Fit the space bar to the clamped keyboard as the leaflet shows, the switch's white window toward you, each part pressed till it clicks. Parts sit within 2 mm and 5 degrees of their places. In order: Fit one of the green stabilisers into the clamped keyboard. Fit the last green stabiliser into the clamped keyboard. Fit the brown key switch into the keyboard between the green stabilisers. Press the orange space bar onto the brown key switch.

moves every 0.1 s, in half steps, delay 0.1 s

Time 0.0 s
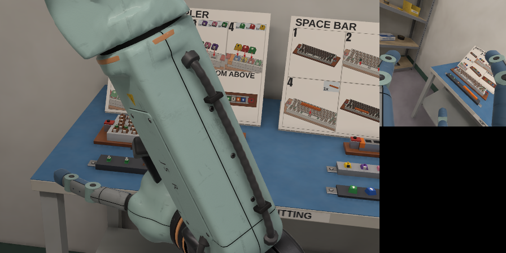C526 R487579388445507583583510555142t500418647i571541647m429541647e475502342

hold
B501498498
B505494493
B510488487
B516481480
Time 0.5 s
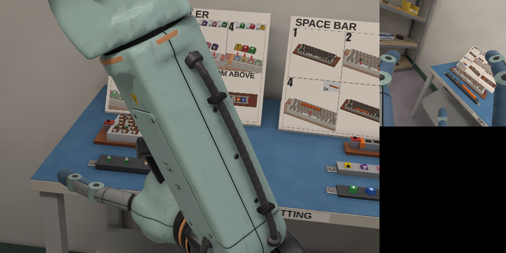C526 R489579388446507584584509553142t500418647i571541647m429541647e476502342

B520476474
B523472469
B525469466
B527466463
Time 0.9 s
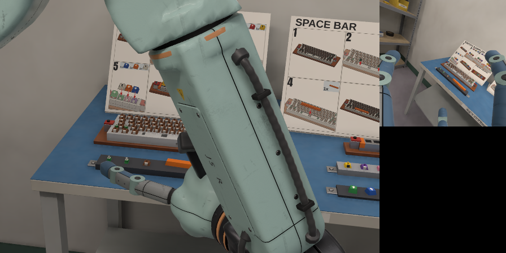C526 R502579393453507588588510546142t500418647i571541647m429541647e484502347

B528464462
B528464461
B527465462
B526468464
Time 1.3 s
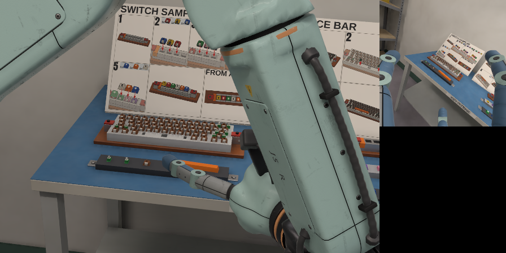C526 R522579396464507593593510536142t500418647i571541647m429541647e498502352

B523471468
B520475473
B516480479
B511486485
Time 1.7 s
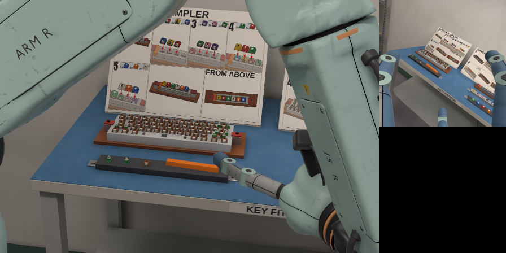C526 R538579396473507596596510527142t500418647i571541647m429541647e511502355

B506493491
hold
hold
hold
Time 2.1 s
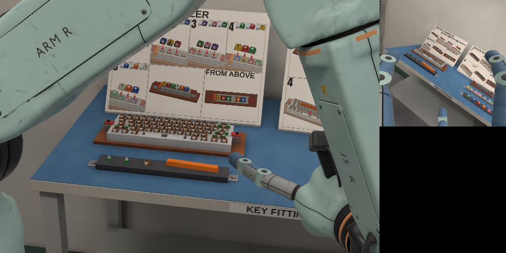C526 R541579396475507596596510525142t500418647i571541647m429541647e514502355

hold
hold
hold
hold
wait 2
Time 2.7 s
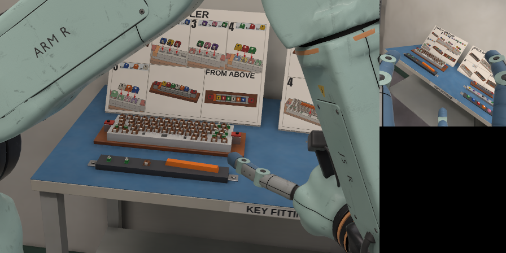C526 R541579396475507596596510525142t500418647i571541647m429541647e514502355

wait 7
R485506518497508503500t500509500i492495500m508496500
R468512540492516504500t500512500i490494500m510494500
R456518556489520507500t500511500i491495500m509495500
R450522567485524512500t500508499i491495499m509495499
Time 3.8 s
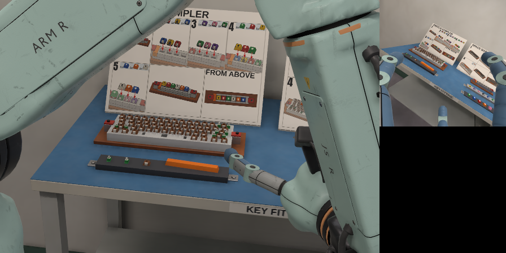C526 R538580400481509598598512518131t500426647i564536647m436537647e512499358

R445526576482526515500t500506500i491495500m509495500
R441526581479524516500t500505500i491495500m509495500
R437528584478520520500t500506500i490494500m510494500
R436530583475518521500t500507500i490494500m510494500
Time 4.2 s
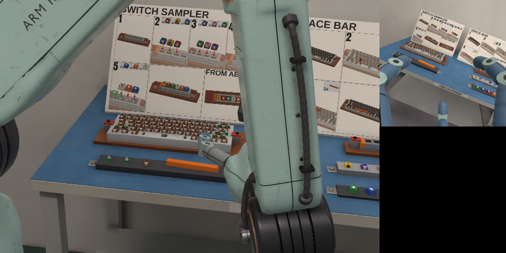C526 R527586417497520598597523498109t500435647i553531647m447531647e504492368

R438530582473514520500t500508500i490494500m510494500
R443528581473508520500t500508500i490494498m510494498
R458522563479504516500t500508500i490494494m510494494
R480510531t500508500i489494490m510494490
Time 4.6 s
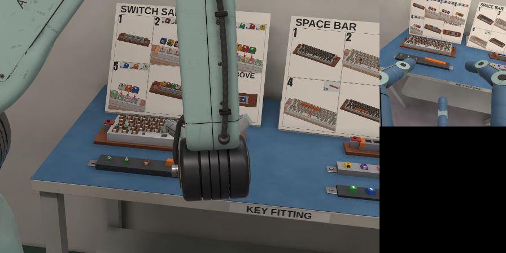C526 R514593435503538593592536482084t500445647i541523646m459524646e493486384

Rt500508500i489494488m511494488
Rt500512494i490495492m510494492
R503500499499498502500t500512490i491495495m510495495
Rt500512488i492495499m509495499
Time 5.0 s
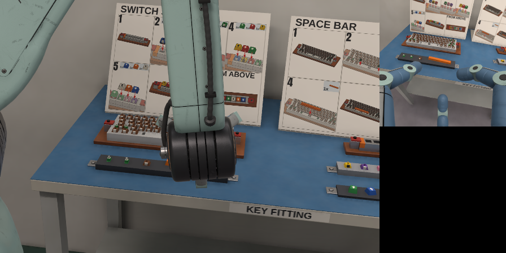C526 R511595439502542591590538480055t500456645i527515634m473516634e490485387

R500500500500500500500t500511491i490494499m510494499
Rt500509495i496497500m504497500
Rt500507499i495497500m505497500
Rt500505500
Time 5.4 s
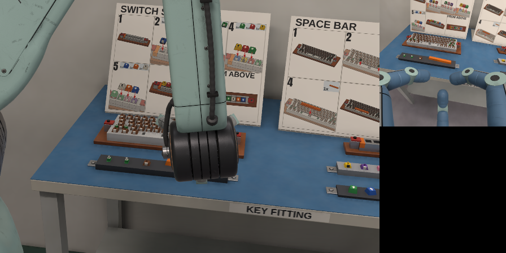C526 R511595439502542591590539480029t500471633i517510633m483510633e490485387

Rt500504500
Rt500508500
Rt500506500
Rt500505500
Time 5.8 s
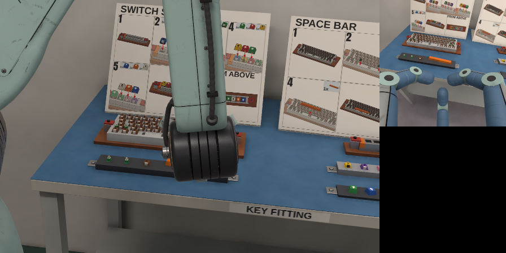C526 R511595439502542591590539480021t500478633i515508633m486508633e490485387

R499500502t500501498i497499498m503499498
R489506517495490502500t500502500i499500500m500500499
R476514536488478504500t500501500
R466520553483466506500m499500501
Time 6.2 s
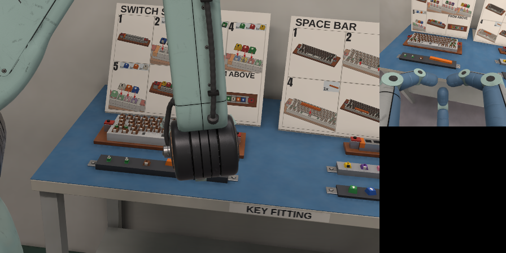C526 R510595440499543590590539483016t500483632i513508632m487508632e490485388

R459526566476456506500i501500500
R454532575471446502500
R449532581469440497500
R447534581469436491500
